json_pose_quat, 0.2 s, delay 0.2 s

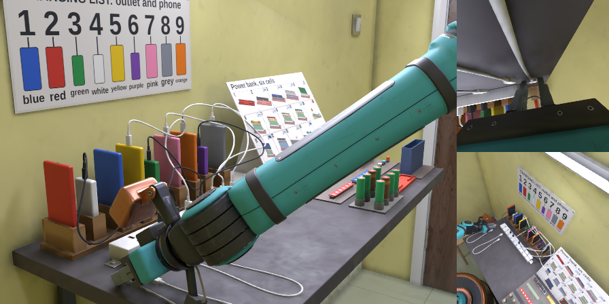R 571 385 16, 82 16 -56, -19 98 0, 21. Base. Camera -55 753 384, 71 -67 -23, -69 -73 -1
{"arm": {"position": [0.571, 0.385, 0.016], "rotation": [0.469, -0.086, 0.878, 0.045], "gripper": 0.021}, "base": [0.000, 0.000, 0.000]}

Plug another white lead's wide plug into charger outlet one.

{"arm": {"position": [0.572, 0.385, 0.030], "rotation": [0.458, -0.099, 0.882, 0.050], "gripper": 0.000}}
